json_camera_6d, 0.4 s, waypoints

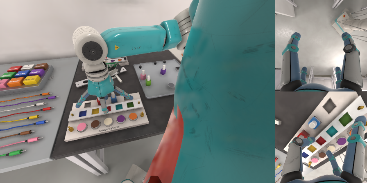R -118 44 398, -3 71 70, 22 69 -69, 45, tips 0 -29 123, 95 0 110, 0 29 124, -93 0 111. L -458 125 -338, 0 71 71, 50 -61 61, 126, tips 0 73 123, 73 0 123, 0 -73 123, -73 0 123. Base. Head -60 45. Camera 376, 0 -71 -71
{"right": {"position": [-0.118, 0.044, 0.398], "rotation": [0.975, -0.131, 0.180, 0.220, 0.693, -0.687], "gripper": 0.045, "thumb": [0.000, -0.029, 0.123], "index": [0.095, 0.000, 0.110], "middle": [0.000, 0.029, 0.124], "ring": [-0.093, 0.000, 0.111]}, "left": {"position": [-0.458, 0.125, -0.338], "rotation": [-0.866, -0.353, 0.354, 0.500, -0.612, 0.613], "gripper": 0.126, "thumb": [0.000, 0.073, 0.123], "index": [0.073, 0.000, 0.123], "middle": [0.000, -0.073, 0.123], "ring": [-0.073, 0.000, 0.123]}, "base": [0.000, 0.000, 0.000], "head": [-1.047, 0.784]}

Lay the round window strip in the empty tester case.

{"right": {"position": [-0.118, 0.042, 0.396], "rotation": [0.973, -0.138, 0.186, 0.229, 0.691, -0.686], "gripper": 0.056, "thumb": [0.000, -0.037, 0.123], "index": [0.097, 0.000, 0.108], "middle": [0.000, 0.037, 0.123], "ring": [-0.096, 0.000, 0.109]}, "left": {"position": [-0.458, 0.125, -0.338], "rotation": [-0.866, -0.353, 0.355, 0.500, -0.612, 0.613], "gripper": 0.126, "thumb": [0.000, 0.073, 0.123], "index": [0.073, 0.000, 0.123], "middle": [0.000, -0.073, 0.123], "ring": [-0.073, 0.000, 0.123]}, "base": [0.000, 0.000, 0.000], "head": [-1.047, 0.784]}
